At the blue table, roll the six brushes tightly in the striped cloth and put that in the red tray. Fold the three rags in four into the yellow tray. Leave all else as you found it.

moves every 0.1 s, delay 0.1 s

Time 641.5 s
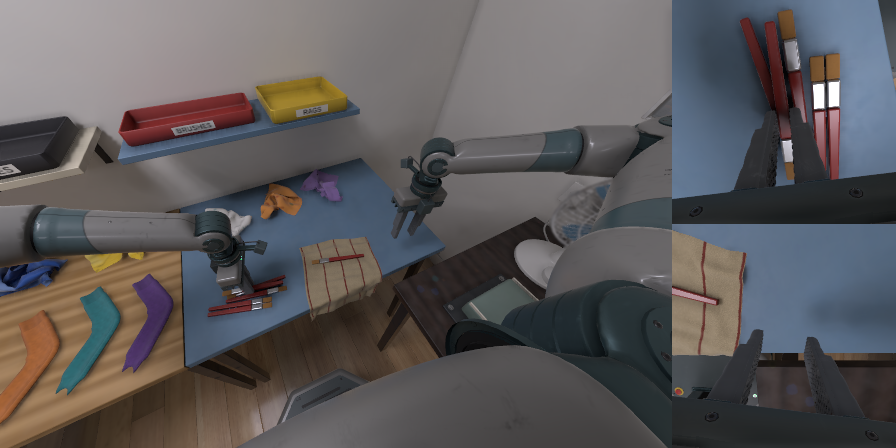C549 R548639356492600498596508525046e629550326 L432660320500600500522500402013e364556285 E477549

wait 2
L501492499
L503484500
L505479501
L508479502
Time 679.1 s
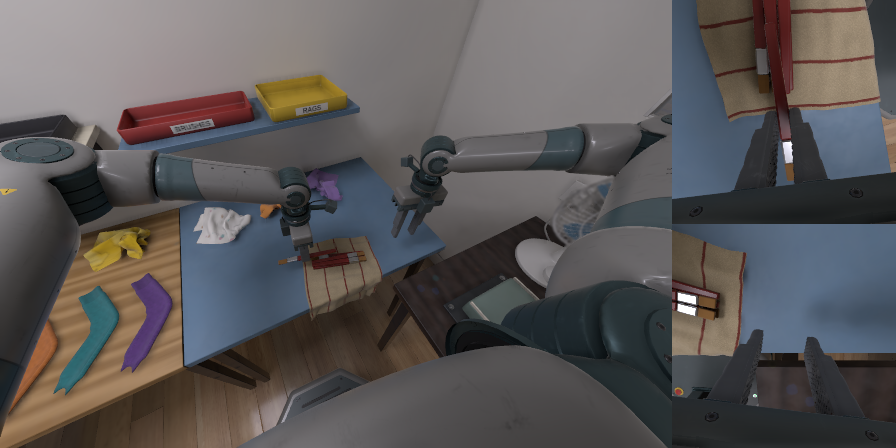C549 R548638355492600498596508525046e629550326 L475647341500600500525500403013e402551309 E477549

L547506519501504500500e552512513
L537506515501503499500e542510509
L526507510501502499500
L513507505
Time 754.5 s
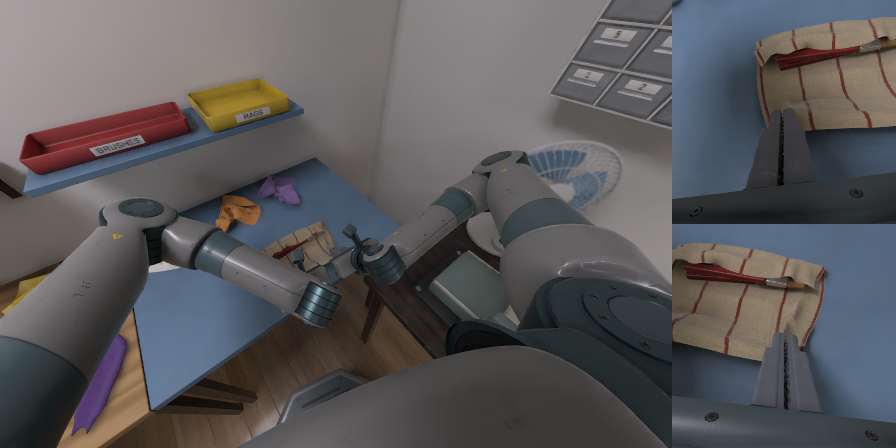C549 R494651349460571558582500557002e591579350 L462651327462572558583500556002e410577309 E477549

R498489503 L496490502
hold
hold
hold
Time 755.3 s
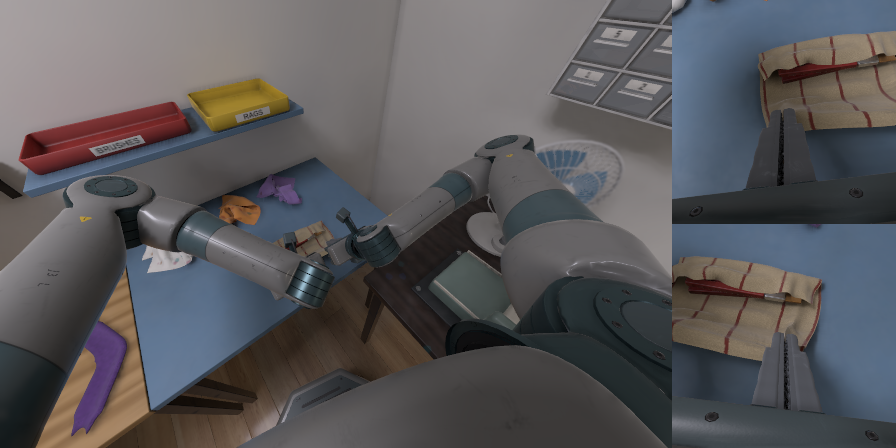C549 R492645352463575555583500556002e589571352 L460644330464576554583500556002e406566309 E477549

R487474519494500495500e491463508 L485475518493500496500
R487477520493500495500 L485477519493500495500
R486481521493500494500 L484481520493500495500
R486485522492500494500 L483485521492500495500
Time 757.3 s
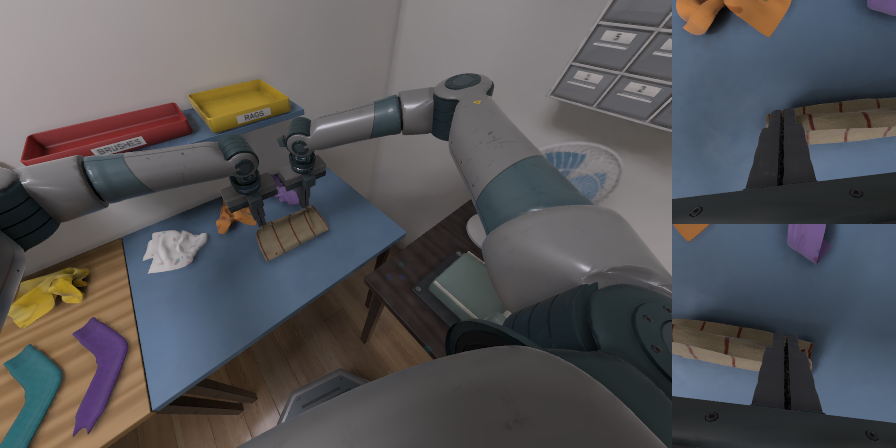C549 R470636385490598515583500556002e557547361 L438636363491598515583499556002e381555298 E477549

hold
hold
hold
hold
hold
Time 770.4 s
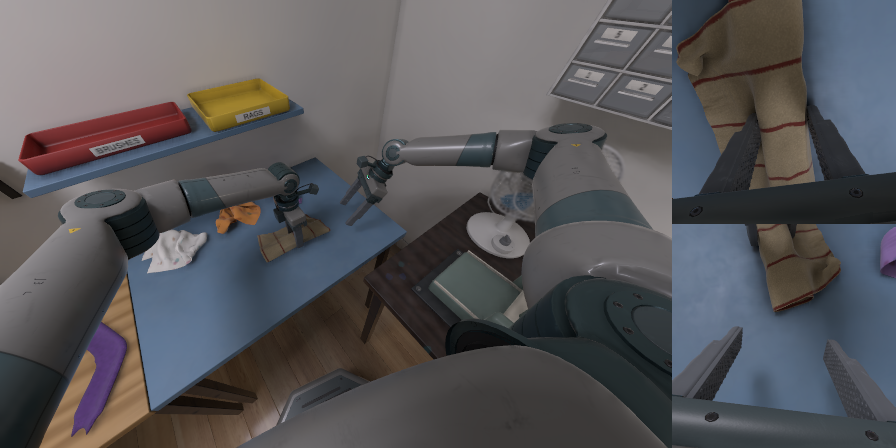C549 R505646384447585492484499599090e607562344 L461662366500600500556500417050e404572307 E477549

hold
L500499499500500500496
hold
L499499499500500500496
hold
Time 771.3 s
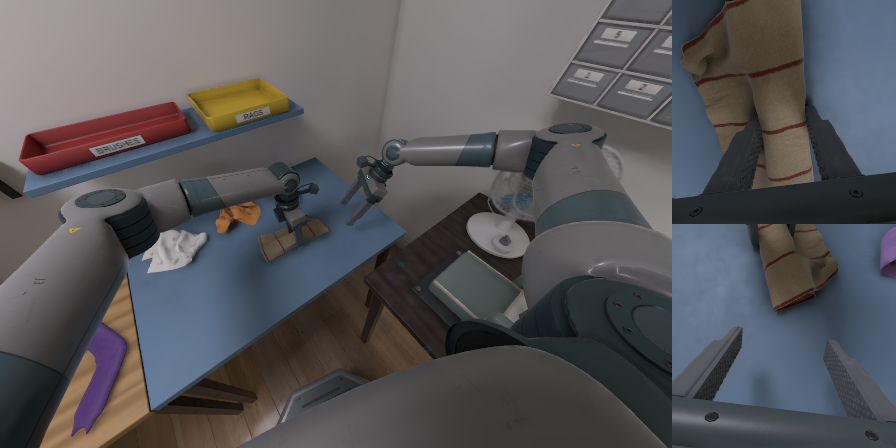C549 R505646384447585492484499599090e607562344 L461662366500600499556500417046e404572307 E477549

hold
hold
hold
hold
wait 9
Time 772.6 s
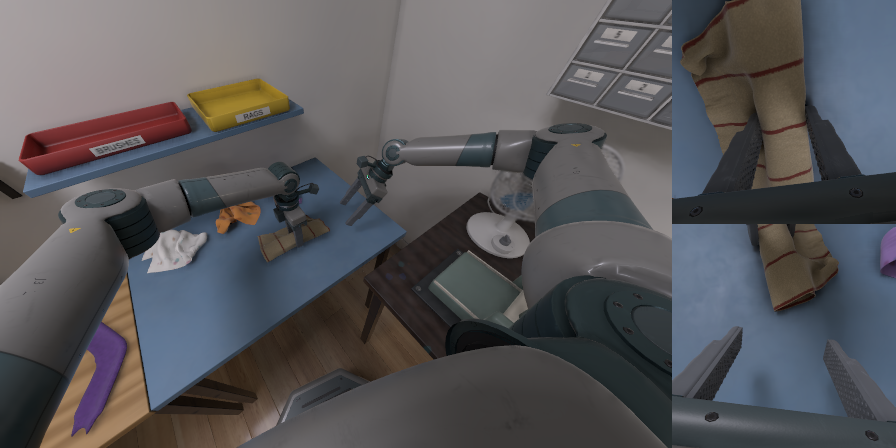C549 R505646384447585492484499599090e607562344 L461662366500600499556500417046e404572307 E477549

hold
L499498499
L499496499
L499493499
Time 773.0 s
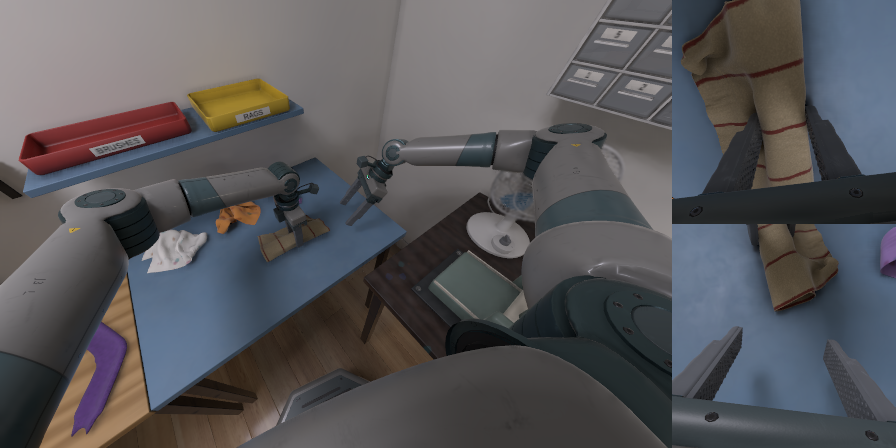C549 R505646384447585492484499599090e607562344 L461662366500600499556500417046e404572307 E477549

L500491498
L500490498
L499491498500500500496
L499491499
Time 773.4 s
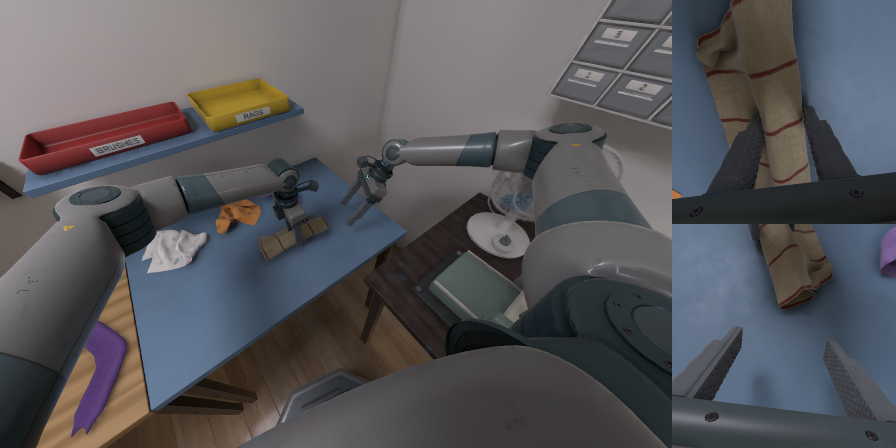C549 R505646384447585492484499599090e607562344 L461659366500600500556500417042e403570307 E477549

L500493498500500500496
L500495498
L500497499500500500496
hold
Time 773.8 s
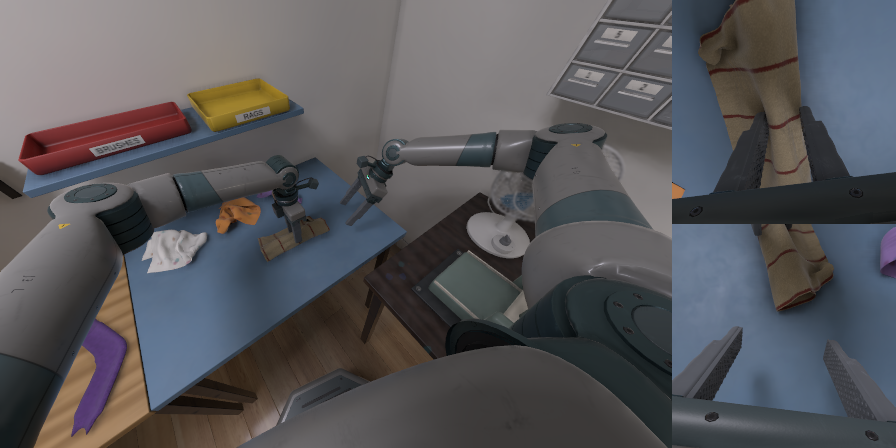C549 R505646384447585492484499599090e607562344 L461657366500600500556500417031e403569307 E477549

L500499499500500500496
hold
L499499499500500500496
hold
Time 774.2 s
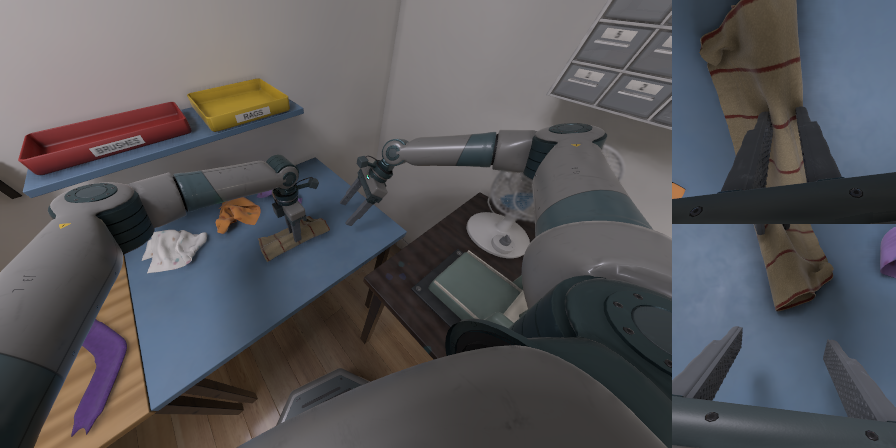C549 R505646384447585492484499599090e607562344 L461657366500600499556500417023e403569308 E477549

L500499499500500500496
hold
L500499498500500500496
hold
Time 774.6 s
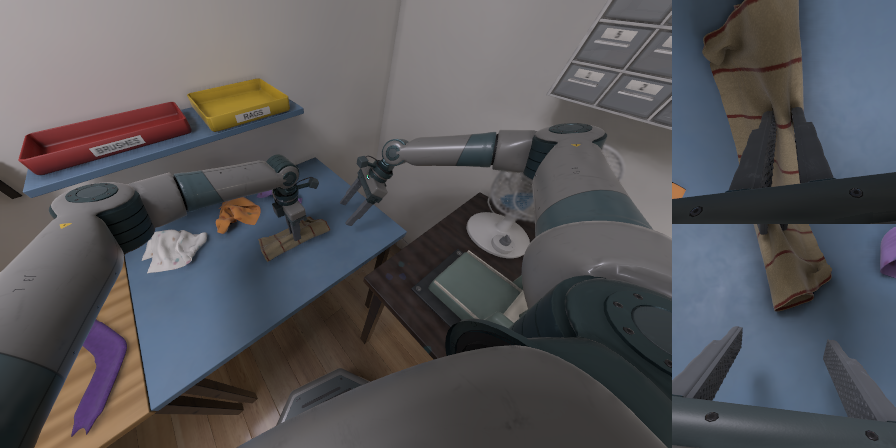C549 R505646384447585492484499599090e607562344 L461657366499600499556500417015e403569308 E477549

L499499499500500500496
L499499499
L499500499500500500497
hold
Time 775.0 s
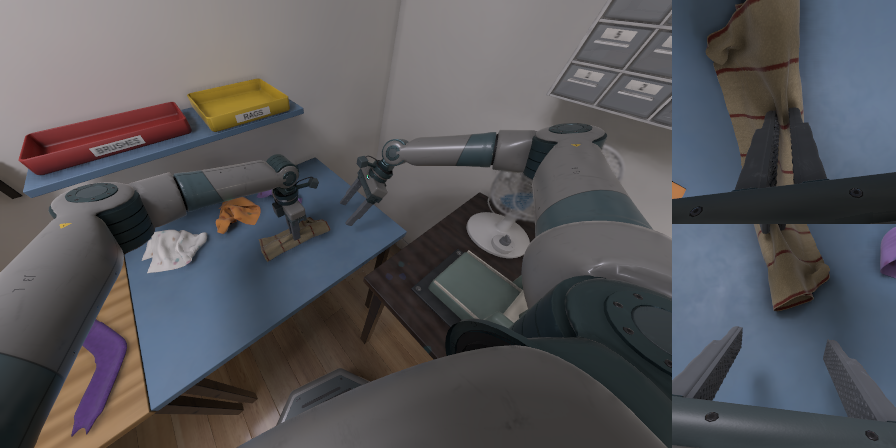C549 R505646384447585492484499599090e607562344 L461656366499600499556500417012e403569308 E477549

L499500499501500500497
hold
L500499498500500500497
hold
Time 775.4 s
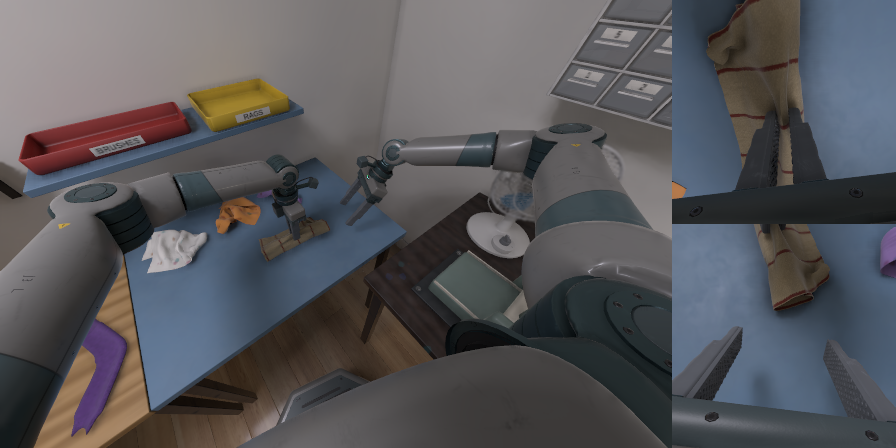C549 R505646384447585492484499599090e607562344 L461656366499600500556500417012e403569308 E477549

L500500499500500500497
hold
L499500499500500500505
hold
L500500499501500499510
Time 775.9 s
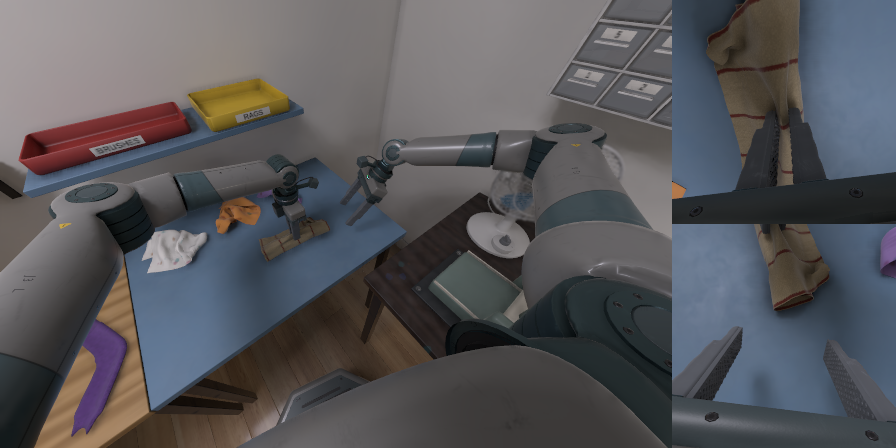C549 R505646384447585492484499599090e607562344 L461656366499600499556500417012e403569308 E477549

L500500499501500499508
L500500499501500500512
L500499499
L499499500500500500529
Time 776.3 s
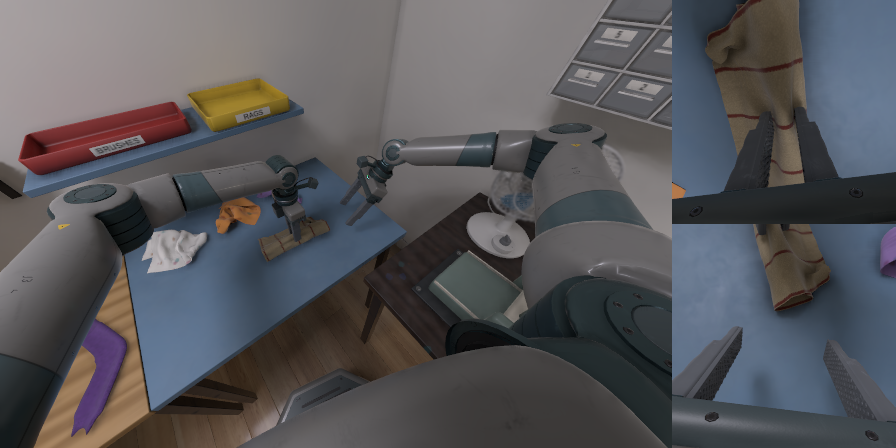C549 R505646384447585492484499599090e607562344 L461657366500600500556500417035e403569307 E477549

L498499501
L497499502500500500516
L497499502
L497498502500500500509
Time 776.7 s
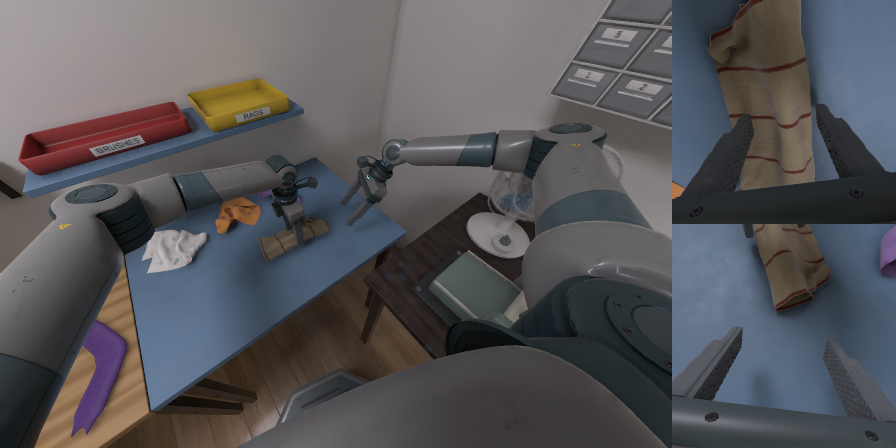C549 R505646384447585492484499599090e607562344 L461657367500600500556500417069e403570307 E477549

L497498502
hold
L499499501
hold
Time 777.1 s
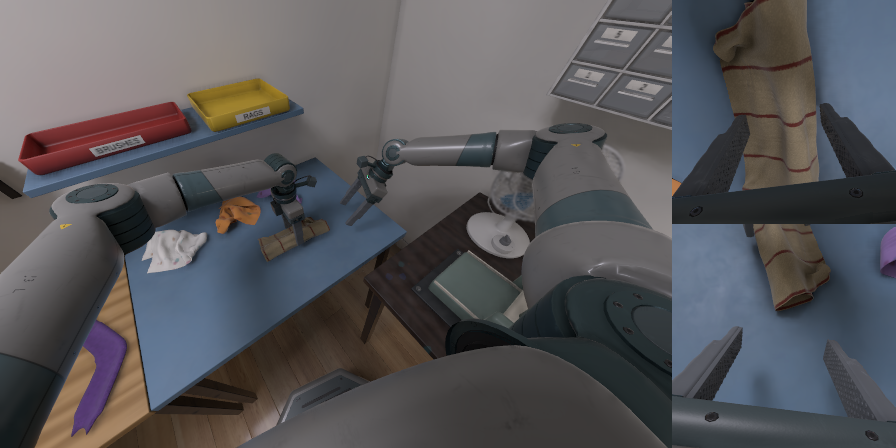C549 R505646384447585492484499599090e607562344 L460657368500600500556500417078e403569308 E477549

hold
hold
L499502499
L499504499501500500503
L499508499
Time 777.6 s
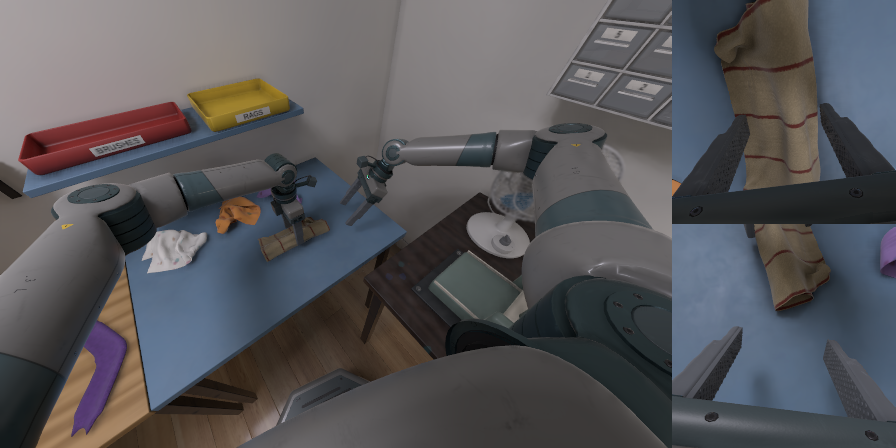C549 R505646384447585492484499599090e607562344 L460657369500600500556500417078e403570308 E477549

L500509499500500500505
L500510500
L500509500
L499508500
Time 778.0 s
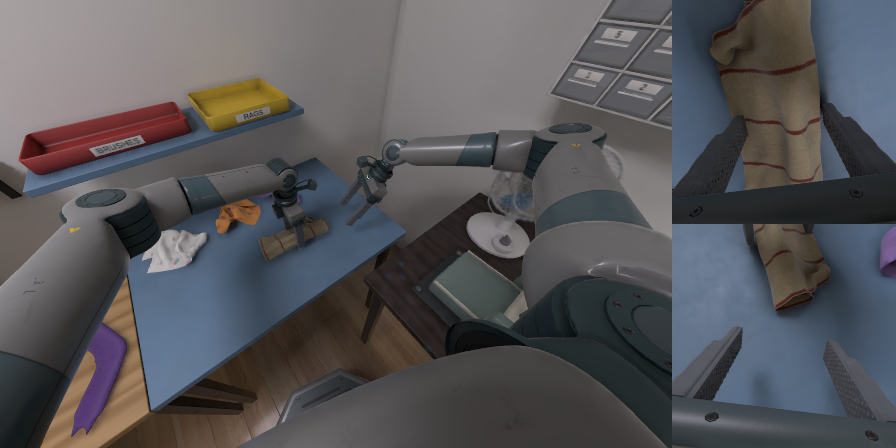C549 R505646384447585492484499599090e607562344 L460661369500600500556500417083e404572308 E477549

L499506499
hold
L500501499
hold
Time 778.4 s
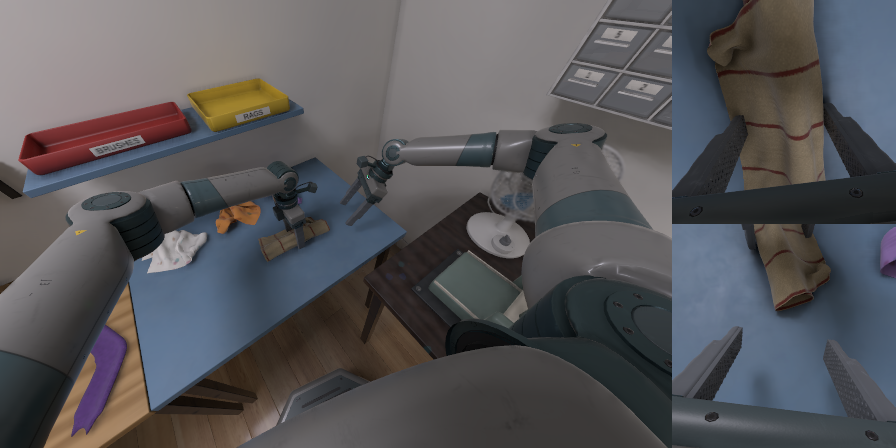C549 R505646384447585492484499599090e607562344 L460663369500600500556500417083e405574307 E477549

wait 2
L499500499500500499503
L499500500500500499507
hold
L498500500500500500504
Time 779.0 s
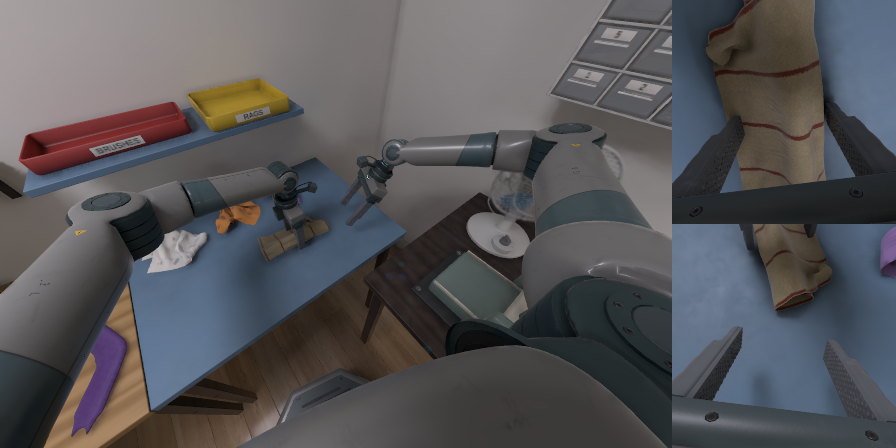C549 R505646384447585492484499599090e607562344 L460663370500600500556500417090e405574307 E477549

L498500500
L498500501500500500503
L498499501
L498499501
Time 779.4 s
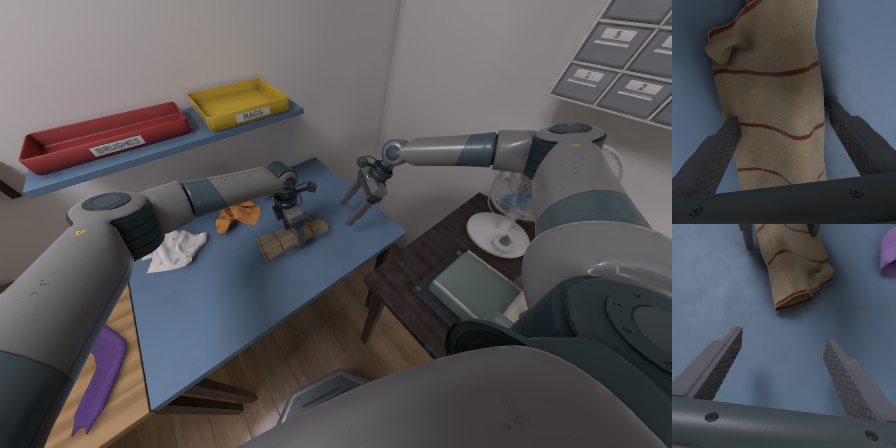C549 R505646384447585492484499599090e607562344 L459663370500600500556500417097e405574308 E477549

hold
L499500500
hold
L499500499500500500503
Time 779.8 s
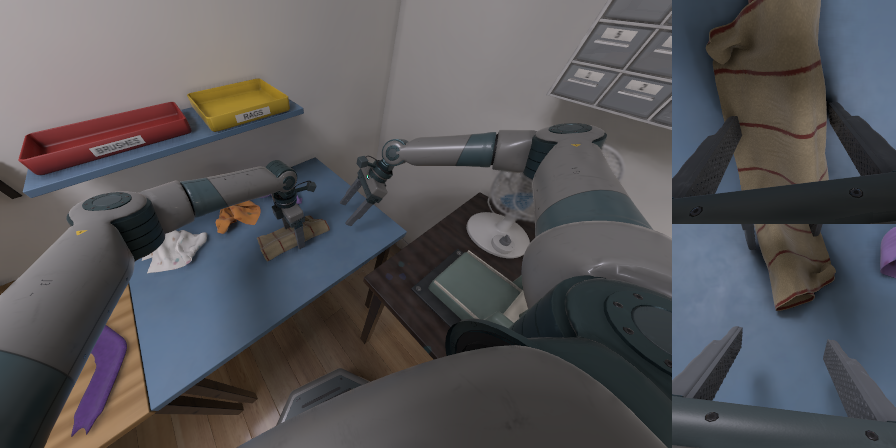C549 R505646384447585492484499599090e607562344 L459663371500600500556500417097e405574308 E477549

hold
hold
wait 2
L499497499
L499494498500500500497
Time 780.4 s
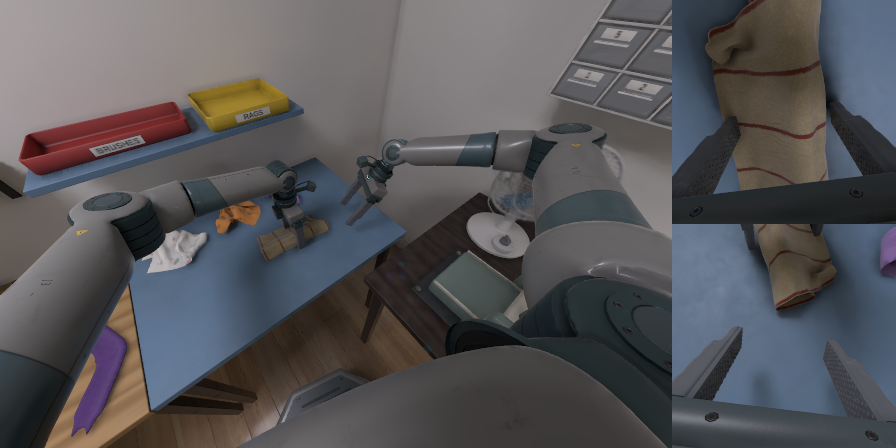C549 R505646384447585492484499599090e607562344 L459663371500600500556501417099e405574308 E477549

L500491498
L500489497500500500492
L501488496
L501488495500500499486
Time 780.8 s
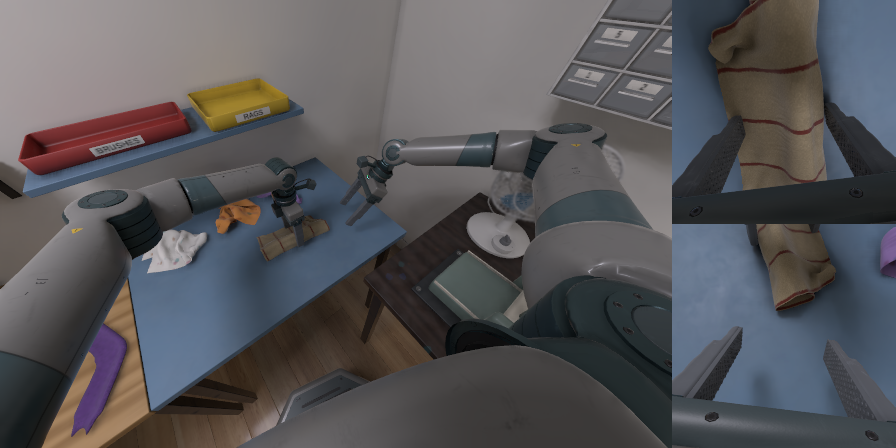C549 R505646384447585492484499599090e607562344 L459660370500600500556501417088e405573307 E477549

L502488494e498492501
L502489493500500500492
L503491493
L503494493500500500496
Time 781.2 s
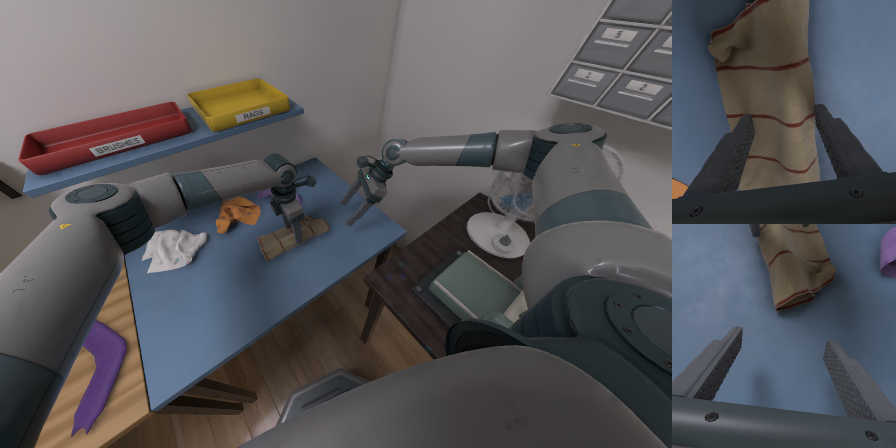C549 R505646384447585492484499599090e607562344 L460657369500600501556500417066e403569307 E477549

L502497494
L502500496
L501503497
L501505497
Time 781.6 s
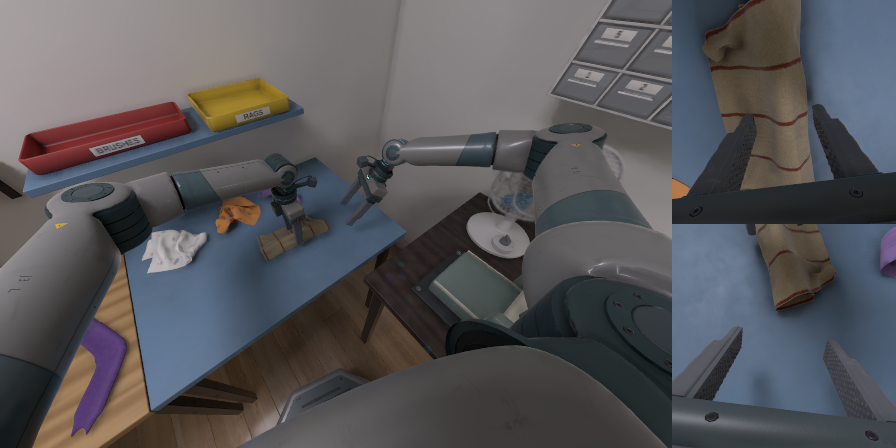C549 R505646384447585492484499599090e607562344 L461656367500600501556500417062e402569307 E477549

L500506497
L500507498500500500497
L500507498
L500508499
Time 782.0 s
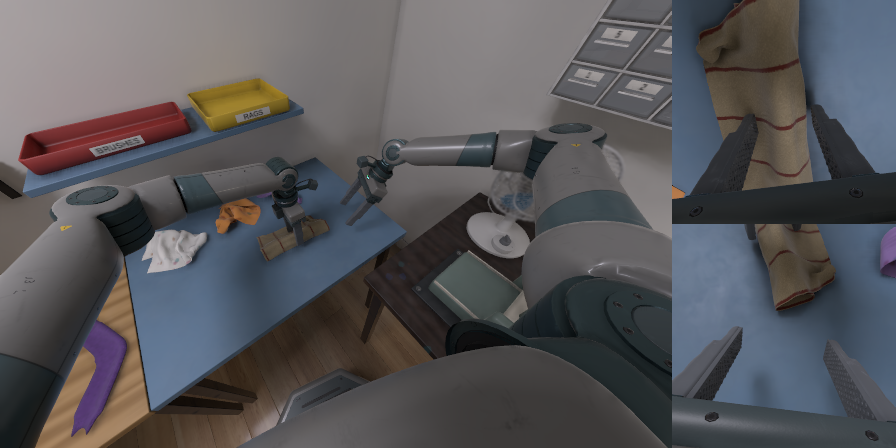C549 R505646384447585492484499599090e607562344 L461659367500600500556500417059e403570307 E477549

L500507499
L499507499
L499505499
L499504498
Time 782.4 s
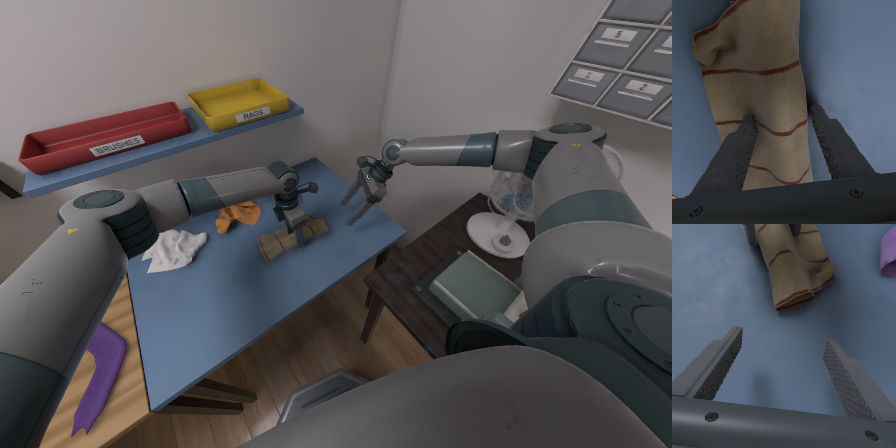C549 R505646384447585492484499599090e607562344 L461662367500600500556500417060e403572307 E477549

L500502498
hold
hold
L500500499
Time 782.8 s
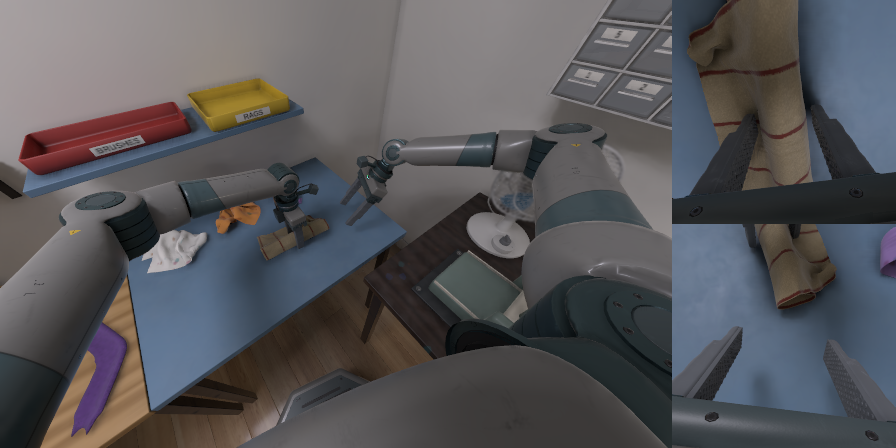C549 R505646384447585492484499599090e607562344 L461662367500600500556500417060e403573307 E477549

hold
hold
hold
L500499498500500500496
hold
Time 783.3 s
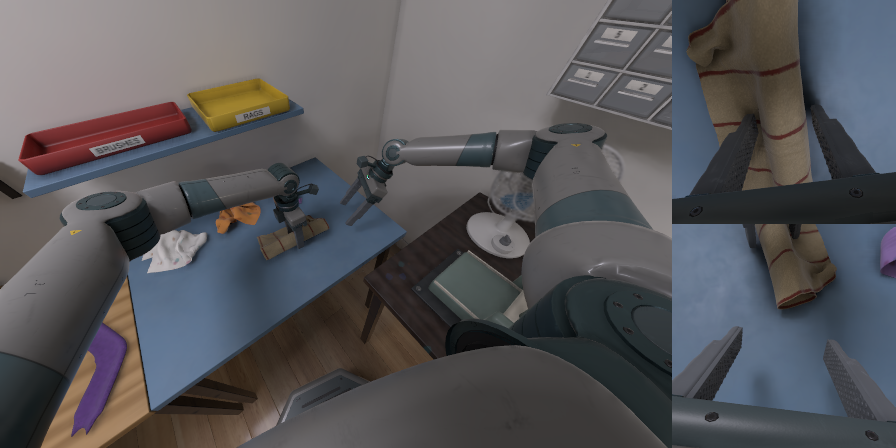C549 R505646384447585492484499599090e607562344 L461663367500600500556500417059e404573307 E477549

L499499499
hold
hold
hold
